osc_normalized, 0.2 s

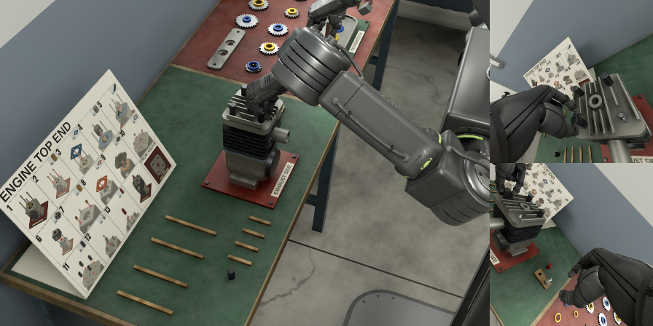R 454 -289 1072, 0 0 -100, 97 26 0, 15, tips 13 20 104, 13 58 105, 5 37 62, -8 34 55, -18 33 50. L 500 -15 1042, 1 2 -100, -90 -44 -1, 5, tips 4 -26 105, 22 -50 106, 5 -37 58, -9 -34 52, -18 -35 47. Base. Camera 150 930 1954, 26 -63 -73, -92 -38 1

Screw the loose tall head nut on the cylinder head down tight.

[0.000, 0.000, 0.000, 0.000, 0.000, 0.000, 0.64, 0.000, 0.000, 0.000, 0.000, 0.000, 0.000, 0.000, 0.000, 0.000, 0.000, 0.000, 0.000, 0.000, 0.000, 0.000, 0.000, 0.000, 0.000, 0.000, 0.000, 0.000, 0.75, 0.041, 0.003, -0.002, -0.032, 0.004, -0.003, 0.000, 0.000, 0.000, 0.000, 0.000, 0.000, 0.000, 0.000, 0.000, 0.000, 0.000, 0.000]
